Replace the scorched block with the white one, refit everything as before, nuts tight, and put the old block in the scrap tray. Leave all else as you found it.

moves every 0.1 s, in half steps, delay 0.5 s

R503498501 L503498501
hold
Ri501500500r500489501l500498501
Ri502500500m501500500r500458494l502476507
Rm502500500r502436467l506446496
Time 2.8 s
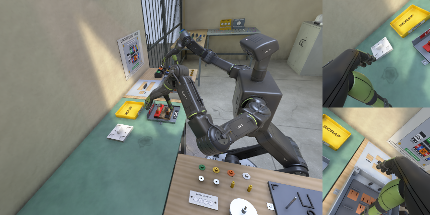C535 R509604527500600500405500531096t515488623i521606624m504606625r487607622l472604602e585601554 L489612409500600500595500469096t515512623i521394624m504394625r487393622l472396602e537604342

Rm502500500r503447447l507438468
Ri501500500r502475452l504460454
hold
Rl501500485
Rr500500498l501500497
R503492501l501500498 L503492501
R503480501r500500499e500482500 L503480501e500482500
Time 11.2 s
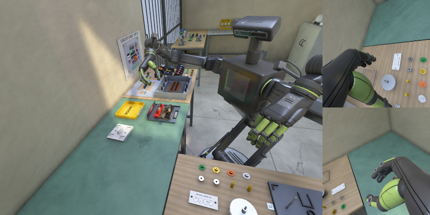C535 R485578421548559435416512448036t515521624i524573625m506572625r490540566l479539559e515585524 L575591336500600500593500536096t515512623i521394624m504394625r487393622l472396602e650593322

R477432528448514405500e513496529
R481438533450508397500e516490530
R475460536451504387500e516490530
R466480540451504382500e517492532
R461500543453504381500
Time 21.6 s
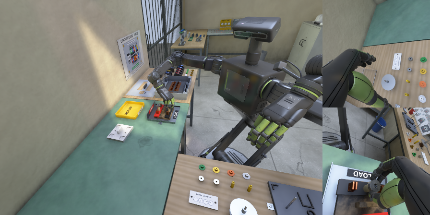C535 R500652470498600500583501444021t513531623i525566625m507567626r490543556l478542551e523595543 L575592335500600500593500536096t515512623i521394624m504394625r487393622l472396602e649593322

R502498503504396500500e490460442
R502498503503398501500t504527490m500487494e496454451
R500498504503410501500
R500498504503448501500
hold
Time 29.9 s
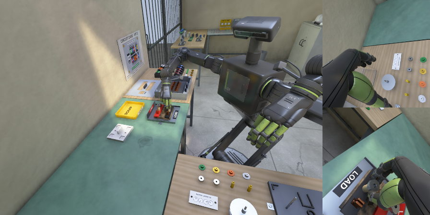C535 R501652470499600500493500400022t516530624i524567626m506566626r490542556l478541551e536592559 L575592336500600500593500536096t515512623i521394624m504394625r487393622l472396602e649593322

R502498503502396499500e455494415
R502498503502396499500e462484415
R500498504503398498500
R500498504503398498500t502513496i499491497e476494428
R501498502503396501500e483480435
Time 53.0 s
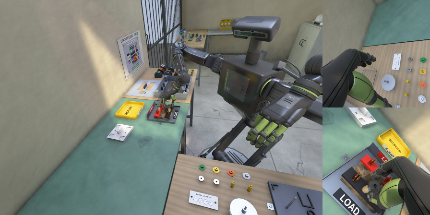C535 R501651469501600501400501492022t516529624i524566626m506566625r490540559l479541554e526580545 L575591336500600500593500536096t515512623i521394624m504394625r487393622l472396602e650593322

R500496504497434499500e505514509
R499496506499434498500r499502499e496524500
R499496506500434500500e489526493
R499496506500428500500e480532487
R500496507501416497500e466532472
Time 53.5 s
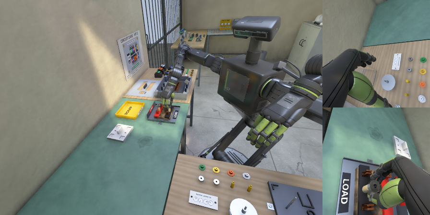C535 R501651470500600502436501423022t516529624i524566626m506566625r490541557l478542552e538586560 L575591336500600500593500536096t515512623i521394624m504394625r487393622l472396602e650593322

R500498507501406497500
R499498506501400497500
R499498506502398499500
R500498504502398499500
R500498504501398497500e453496421
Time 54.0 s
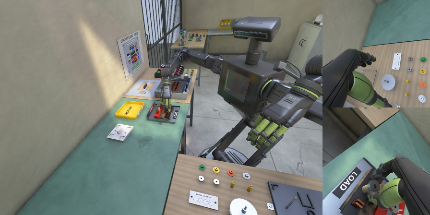C535 R501651469499600501497501400022t516529624i524566626m506566625r490543556l478542551e536593559 L575591336500600500593500536096t515512623i521394624m504394625r487393622l472396602e649593322

R500498504501398497500
R499498503502398499500e466486418
R501500502503398501500 Le500500500
R501496502501398502500
R500496500500398500500e488468442
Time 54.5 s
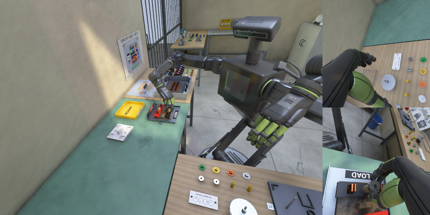C535 R501651469499600500579501438022t515529624i524566626m506567625r490543556l478542551e522596542 L575592336500600500593500536096t515512623i521394624m504394625r487393622l472396602e649593322

R500498500500398500500t503516496i499490497e492456446
R502494499501398502500e499448456
R502494499500414500500
R500496500500454500500e502482487
R501498502
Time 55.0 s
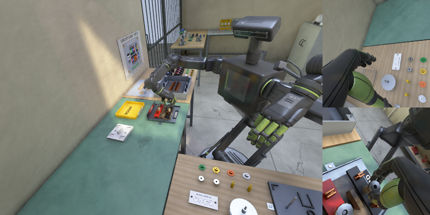C535 R500650470500600500595500531022t514528624i524564626m506566625r490543556l478542551e513593522 L575591336500600500593500536096t515512623i521394624m504394625r487393622l472396602e650593322

hold
hold
R501488502t503517495
R498476501500506500500
R485470491499536498500
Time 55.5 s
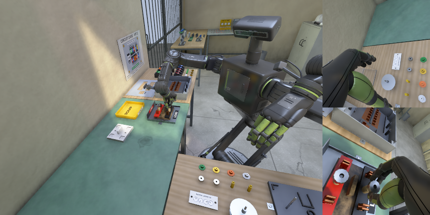C535 R500650469500600500546500589022t515528624i525564626m506565625r490543556l478542551e513583513 L575592336500600500593500536096t515512623i521394624m504394625r487393622l472396602e650593322

R470470478499570498500e498498478
R459478471500584500500
R452488468500586500500
R452498468500586500500
R452502468500586500500e498516473
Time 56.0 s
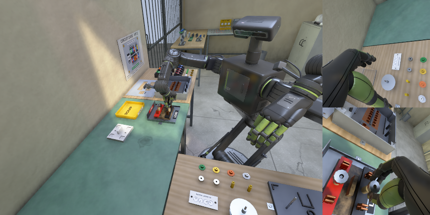C535 R500648469500600500546500589022t515528624i525564626m506565625r490543556l478542551e513582513 L575591336500600500593500536096t515512623i521394624m504394625r487393622l472396602e650593322

R454502467498586501500
R452504468499586503500
R453508470500586500500
R452508468498586501500e497514502
R454510467499584503500e497516514
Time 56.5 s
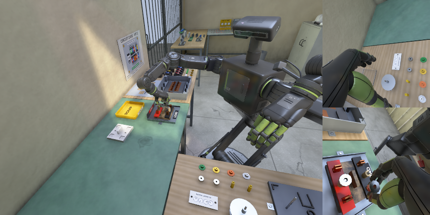C535 R489643460500600501595499532022t516528624i525564626m506565625r490543556l478542551e512585505 L575592336500600500593500536096t515512623i521394624m504394625r487393622l472396602e650593322

R454512467499584503500e499518524
R453516470498586501500
R453516470498588501500
R455518469499586503500
R458522470499586503500
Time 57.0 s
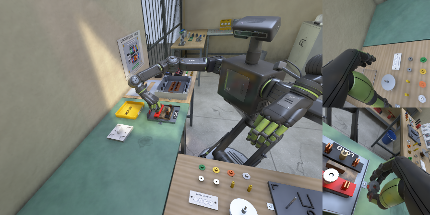C535 R477645452501600500591499459022t516528624i525564626m506565625r490543556l478542551e511590502 L575591336500600500593500536096t515512623i521394624m504394625r487393622l472396602e650593322

R459526471499586503500
R461528470499584503500
R467532473499582503500e501470486
R474536476499578503500e501456464
R485534483499566503500e506450456
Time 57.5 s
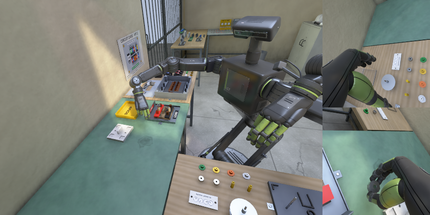C535 R462650441501600501525500403022t516528624i525564626m506565625r490543556l478542551e511593509 L575591336500600500593500536096t515512623i521394624m504394625r487393622l472396602e650593322

R495528491499552503500e505454447
R500522496498546501500
R500518500500542500500e509470450
R501508502500524500500
R501502502500508500500
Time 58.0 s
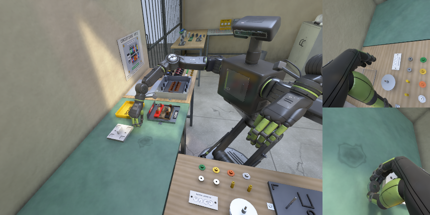C535 R452658434501600501454501411022t516528624i525564626m506565625r490543556l478542551e511587507 L575591336500600500593500536096t515512623i521394624m504394625r487393622l472396602e650593322

hold
hold
hold
R501502502
R501508502e498512504
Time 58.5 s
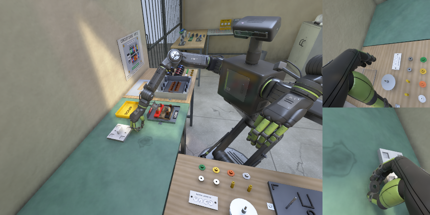C535 R450665432500600500419500442022t516528624i525564626m506565625r490543556l478542551e513578495 L575592335500600500593500536096t515512623i521394624m504394625r487393622l472396602e650593322

R502510503e495516508
R500508504e498512508
R501506502i497489497m500493498e498512504
R501498502e499504498
R502496503
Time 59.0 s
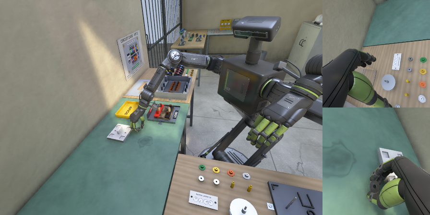C535 R450666432500600500418500442022t516528624i525564626m506565625r490543556l478542551e513578494 L575591336500600500593500536096t515512623i521394624m504394625r487393622l472396602e650593322

hold
hold
hold
hold
Rt501514496i498490497m500494498
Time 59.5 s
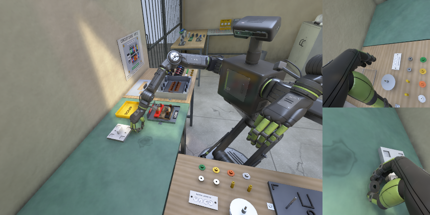C535 R450667432500600500418500442022t516528624i524565626m506565625r490543556l478542551e513581496 L575591336500600500593500536096t515512623i521394624m504394625r487393622l472396602e650593322

R501496502t500506499i499496499m500498499
R501494502t500499500i500501500m500501500e498506508
R502490503t500497500i500503500m500503500e497508514
R500478504t500496500i500505500m500505500e499502517
R502464503500504500500t500493500i500509500m500508500r500498504l501498502e502494518
R508456509500526500500t500495500i500506500m500505500r500499503l500499502e507474512
R515456517500546500500t500497500r500498507l500499504e509466506
R516452523500558500500t499500500r500500504l500499502e508470509
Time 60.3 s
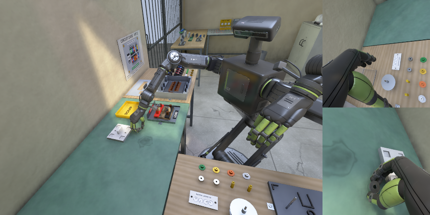C535 R450667432500600500418500442024t516527625i524565626m506566625r490543556l478542551e513581496 L575591336500600500593500536096t515512623i521394624m504394625r487393622l472396602e650593322

R527456535500572500500r500499503l501497504e505484520
R534460547500580500500r500500502l501498503e501502528
R538466554500582500500r500500502l501499504e500506519
R542472556499582498500r500500502e504490502
R542476556499582498500r500500502
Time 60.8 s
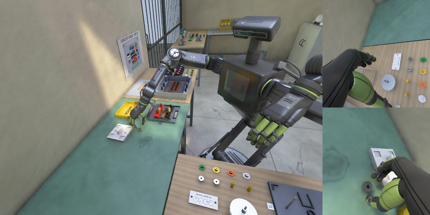C535 R451658434500600500409500458038t516520625i524574626m506573625r490542559l478541553e514576500 L575591336500600500593500536096t515512623i521394624m504394625r487393622l472396602e650593322

R545480557501582497500i500499500
R546484559501582497500r500499501
R547488560501582497500e502492492
R547492560501584497500e501494494
R547496560501584497500e501498502
